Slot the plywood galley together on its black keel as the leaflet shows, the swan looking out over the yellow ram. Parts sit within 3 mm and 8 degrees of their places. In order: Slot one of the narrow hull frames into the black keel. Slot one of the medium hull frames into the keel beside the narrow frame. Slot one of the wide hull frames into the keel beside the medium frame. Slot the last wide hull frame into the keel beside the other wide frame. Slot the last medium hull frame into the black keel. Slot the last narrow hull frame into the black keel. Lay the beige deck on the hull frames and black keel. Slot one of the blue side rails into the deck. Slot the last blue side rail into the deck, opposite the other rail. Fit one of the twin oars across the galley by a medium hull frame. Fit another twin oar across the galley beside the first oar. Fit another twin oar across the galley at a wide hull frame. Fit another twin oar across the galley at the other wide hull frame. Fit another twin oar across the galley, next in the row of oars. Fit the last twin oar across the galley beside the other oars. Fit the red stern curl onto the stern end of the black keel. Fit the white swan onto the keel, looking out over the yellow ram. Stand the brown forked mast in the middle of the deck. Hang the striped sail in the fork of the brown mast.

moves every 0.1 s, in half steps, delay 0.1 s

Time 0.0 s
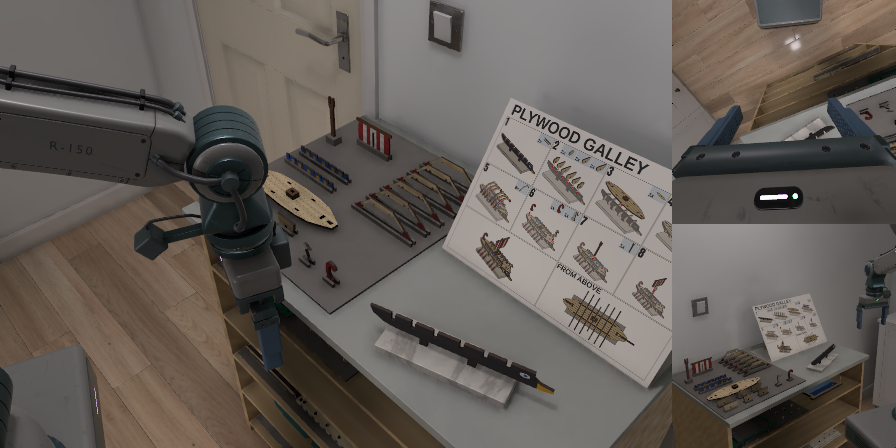C541 R470641371500600500463500593110e388558351

hold
B501500503
B503500511
B506500523
B509500536
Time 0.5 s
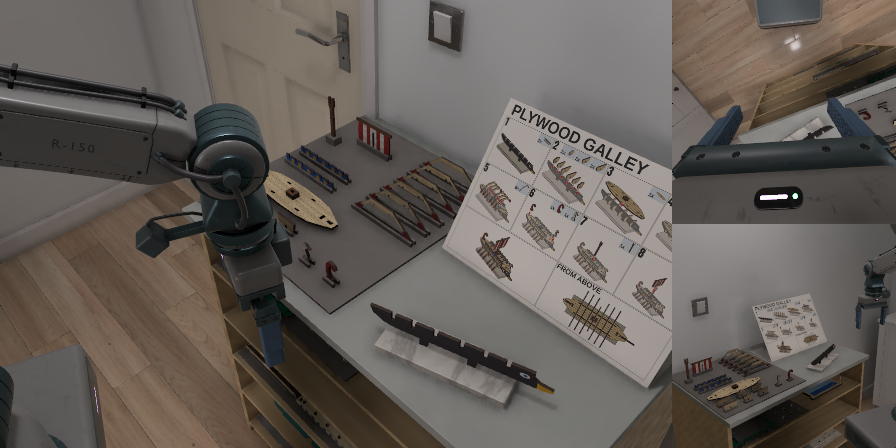C541 R471641374500600500461500592110e389558352

R499500502 B511501547
B514501556
R499500502 B516501564
B518501570
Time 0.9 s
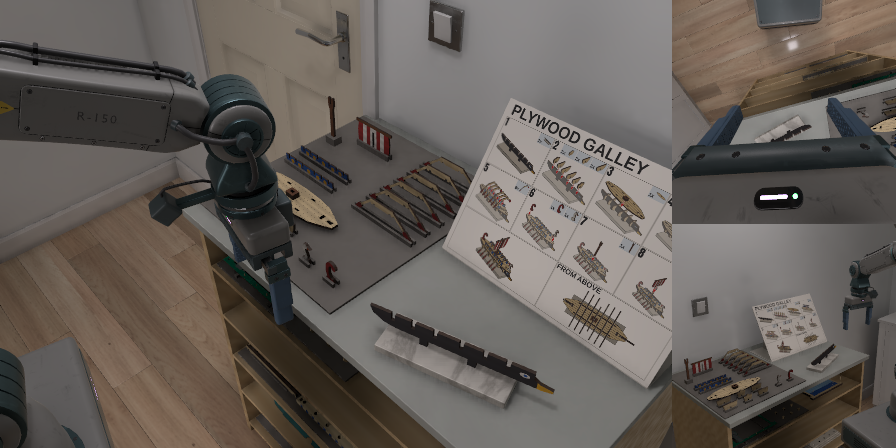C541 R470641391500600500447500585110e393558357

B519501576
B521502581
R499500502 B521502584
B522502584
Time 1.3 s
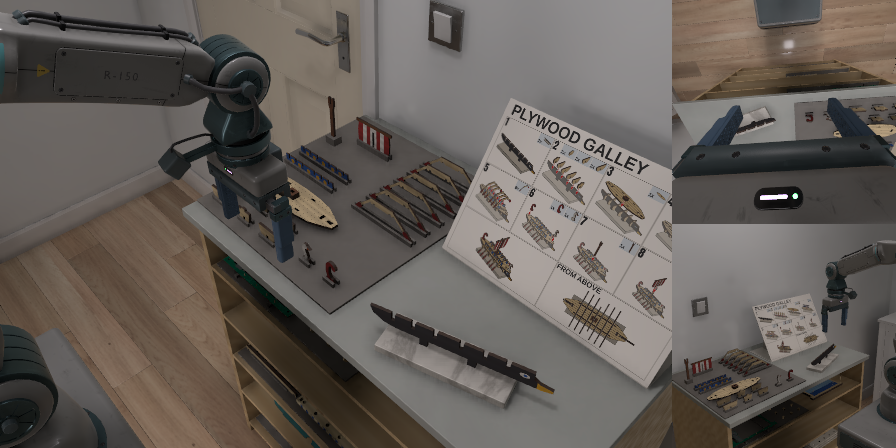C541 R464641416499600500429500571110e397558365

B521502581
B520502579
B519502575
B518501569
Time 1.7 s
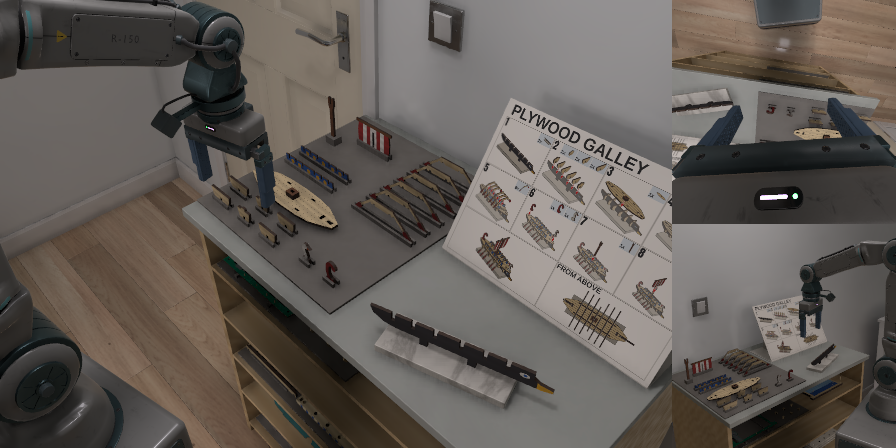C541 R453641440499600500415500553110e399558375

B516501561
B513501553
R501500498 B511501544
B508501532
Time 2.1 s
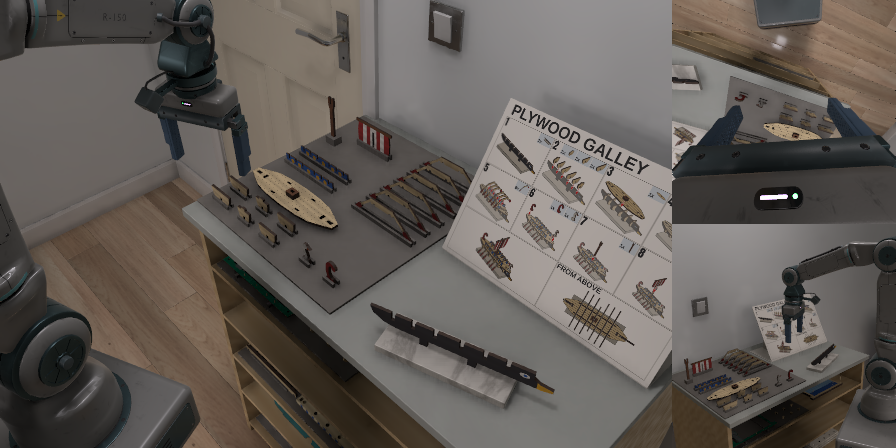C541 R442641454500600500408500539110e399558381

R503500499 B505501520
B502500509
R502498496
hold
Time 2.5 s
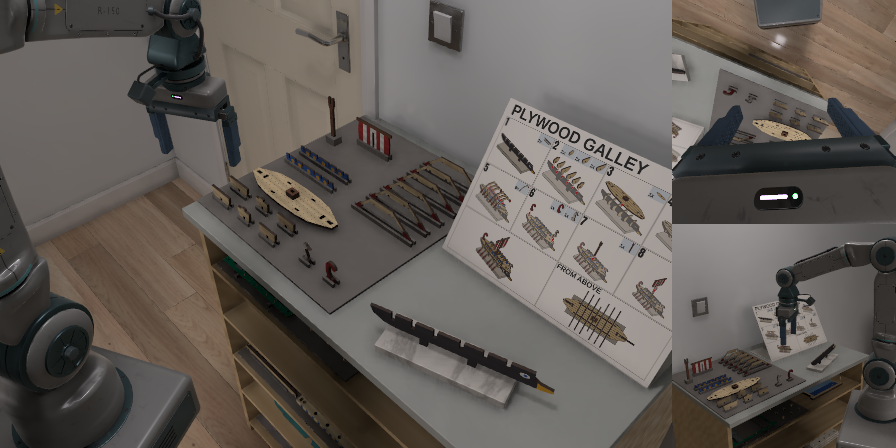C541 R440641457500600500406500535110e399558383

hold
hold
hold
B504500493
B513500479
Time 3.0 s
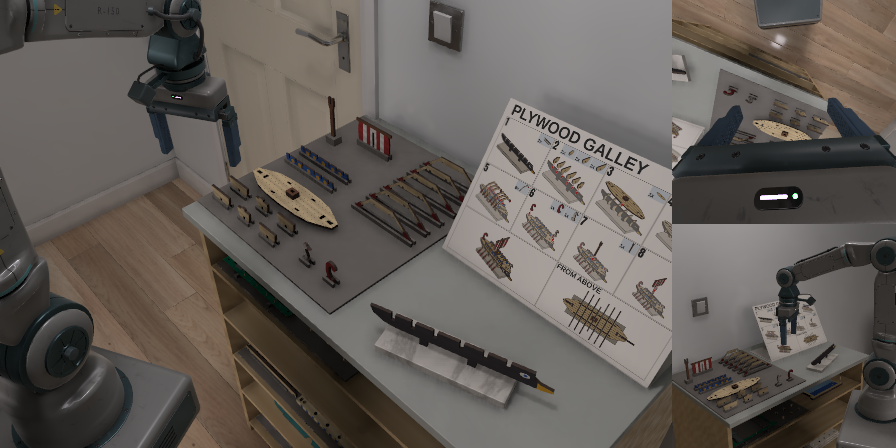C541 R440641457500600500406500535110e399558383

B523499461
R505502504 B532498445
B538498433
R503500499 B542497427
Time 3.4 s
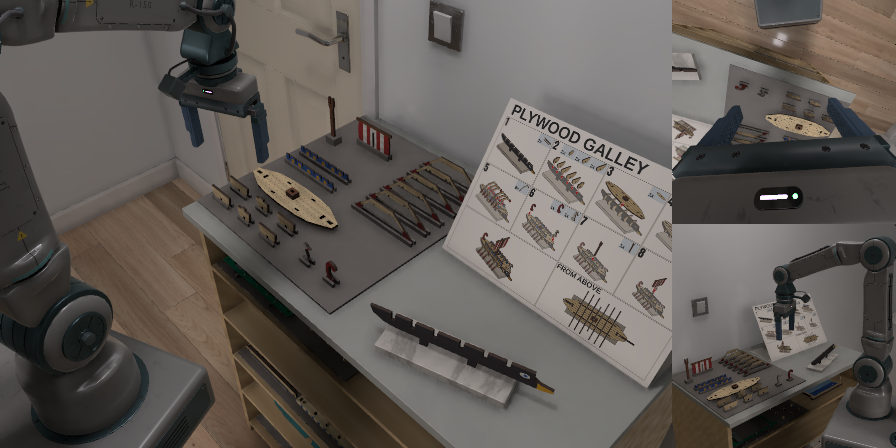C541 R457641460500600500412500548110e406558393

B545497423
B545496423
B542497429
B536497438
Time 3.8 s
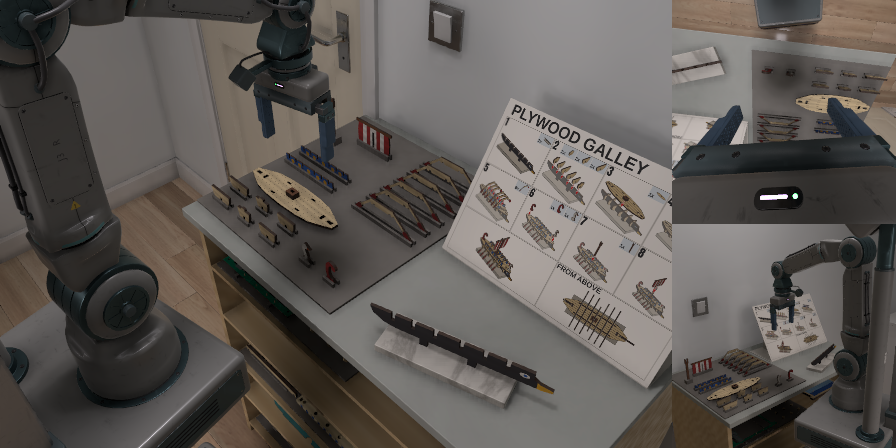C541 R484641461499600500424500565110e420558405

B529498452
B520499467
B511499485
R496498500
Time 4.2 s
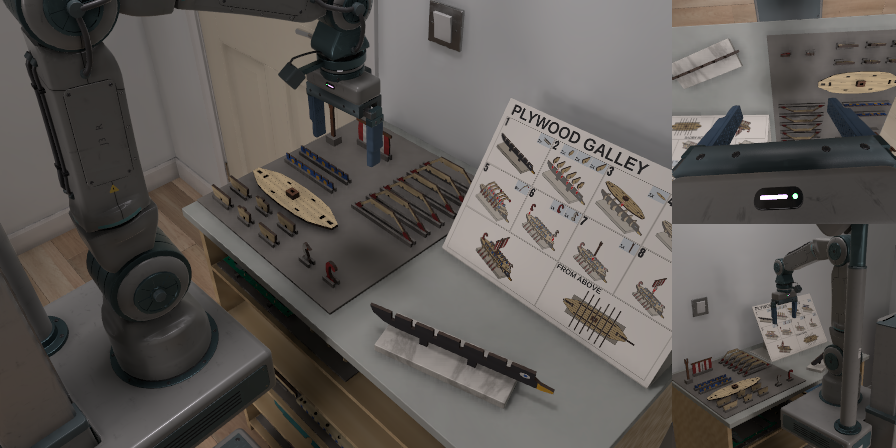C541 R497641459499600500432499573110e427558411

hold
hold
hold
hold
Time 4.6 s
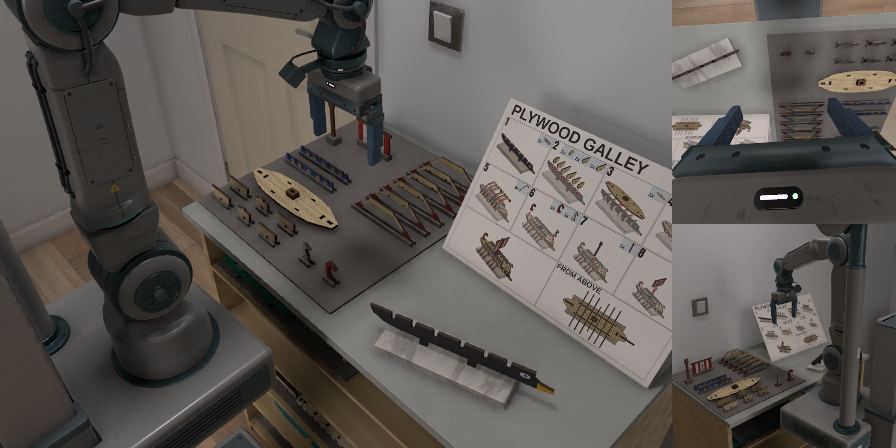C541 R496641459499600500431500573110e427558411

hold
R492510510500504500460 B500500500
R481522520500510500460
R472532530500520500460
R468536534500530500460
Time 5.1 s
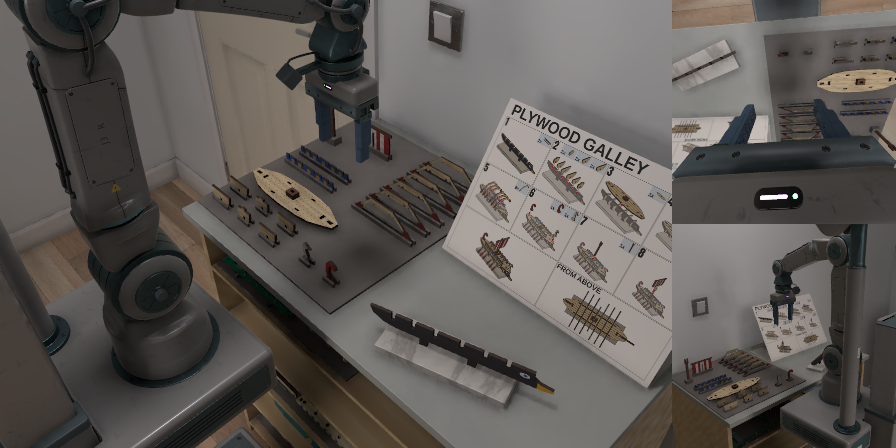C541 R494644462500600500435500576056e427558411

R466538535500536500473
R466538535500538500500
R467538536502538501500
R468538534502536501500
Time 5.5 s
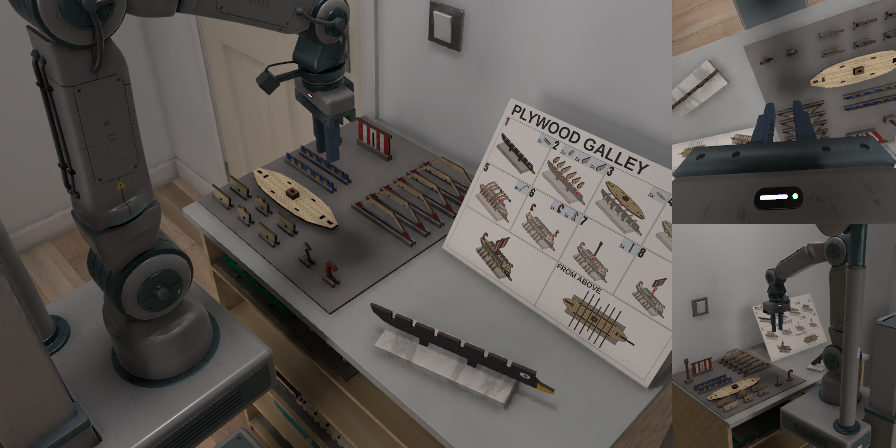C541 R487652469500600500456500590023e429558414

R468536534500536500500
R466536534500536500500
R466538534500538500500
R467536536503538499500
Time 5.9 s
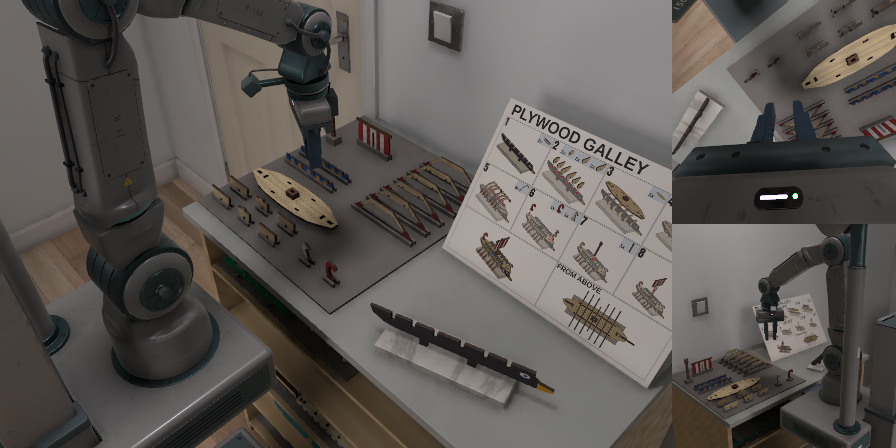C541 R480660476499600500481500598023e431559417

R468536534501538498500
R466536534500536500500
R468538534502536501500
R467538536502538501500
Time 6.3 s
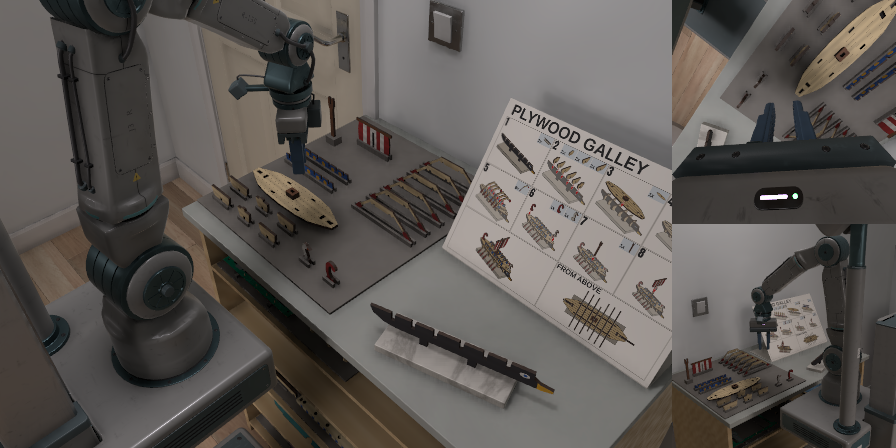C541 R473667483500600500508500600023e434560422

R466538534500538500500
R466536534500538500500
R468538534502536501500
R468538534502536501500
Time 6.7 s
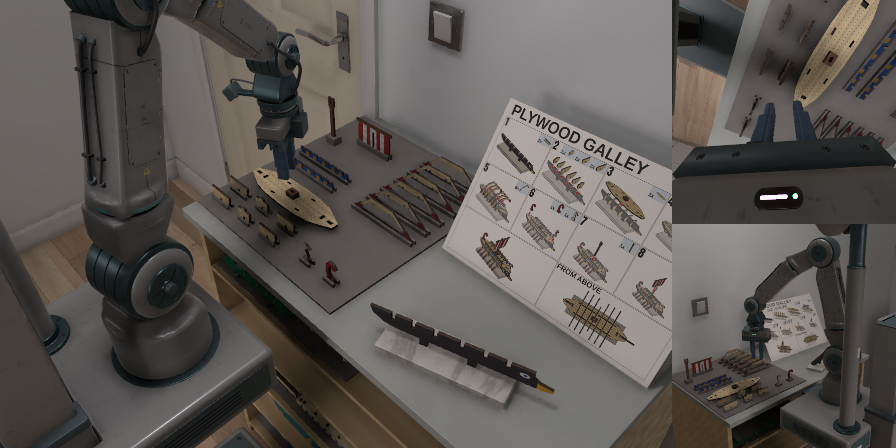C541 R466675490500600500535500594023e438561429

R468538534500538500500
R469538533500538500500
R470542531500538500500
R472544530502536501500
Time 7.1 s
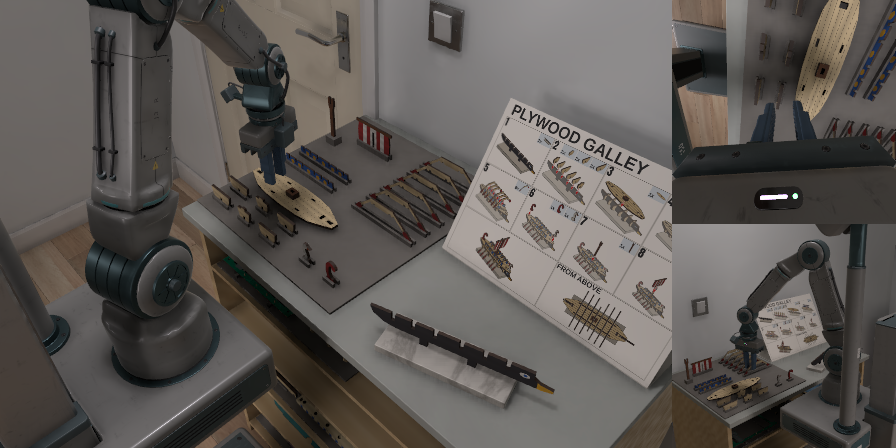C541 R460683497500600500558500581023e440564438

R472548530502534501500
R477550525500528500500
R485544515500518500500
R493534506
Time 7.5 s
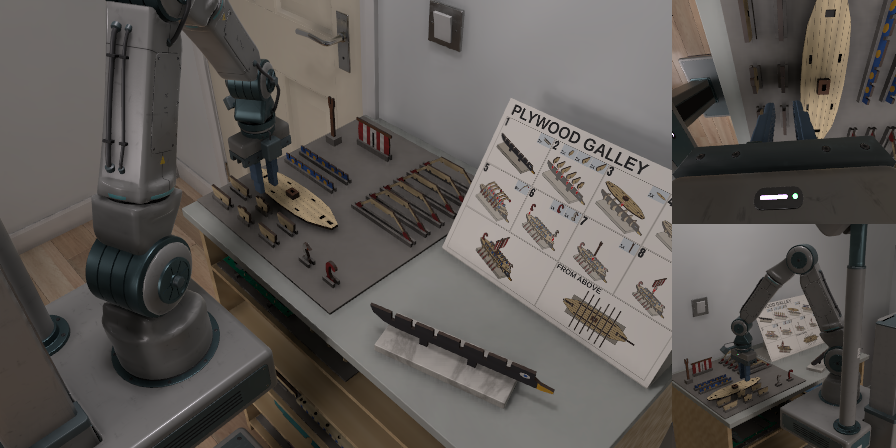C541 R455693503500600499575501566023e441568448

R500518500
hold
hold
hold
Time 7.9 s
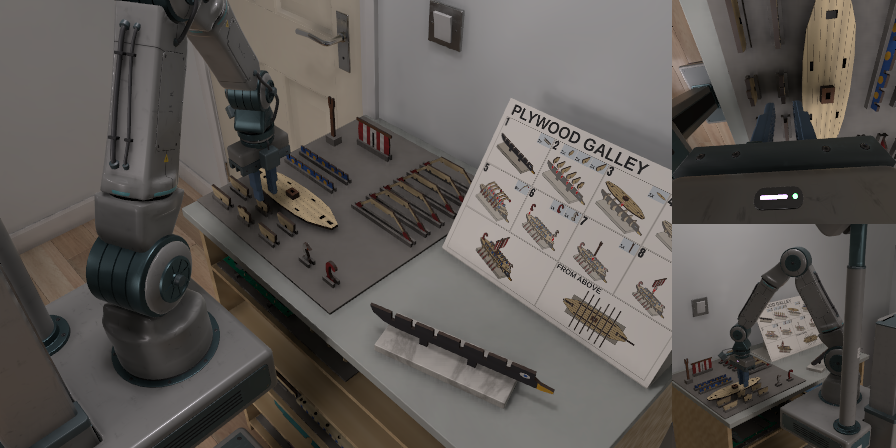C541 R454697503500600500576500565023e441569450

R498510499
R498520499
R498530499
R500532500
R498530499
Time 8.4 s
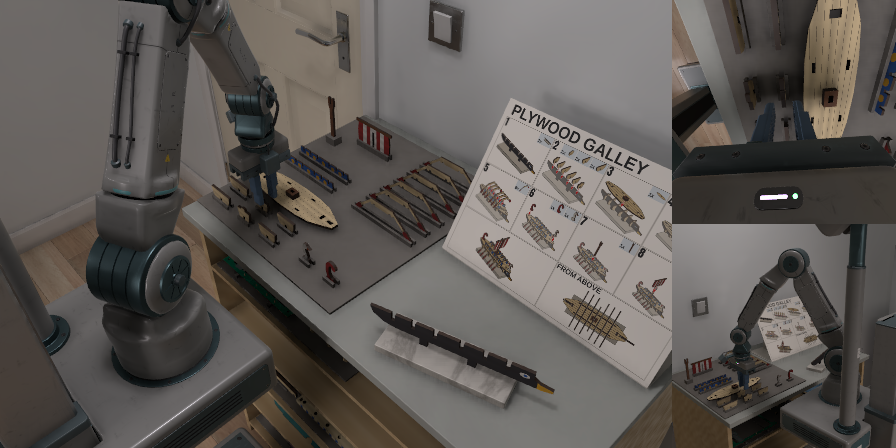C541 R454701503500600500576500565023e442571454

R500526500
R500514500
hold
hold
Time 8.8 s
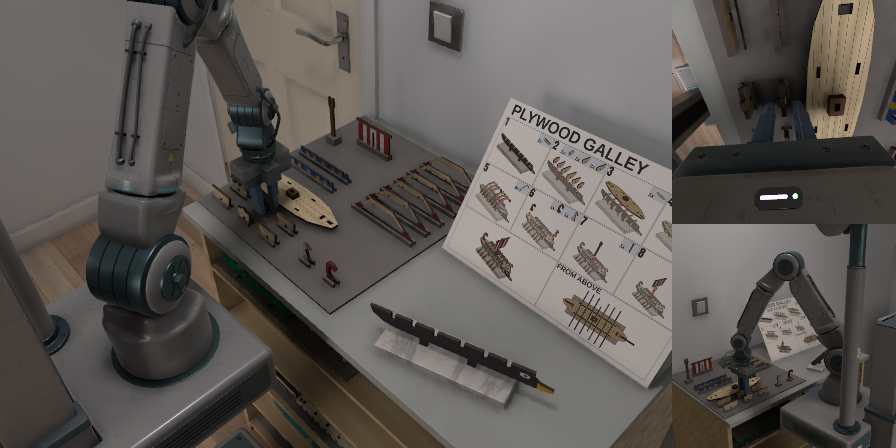C541 R454705503500600500576500565023e443573456

R500500500500500500478
hold
hold
hold
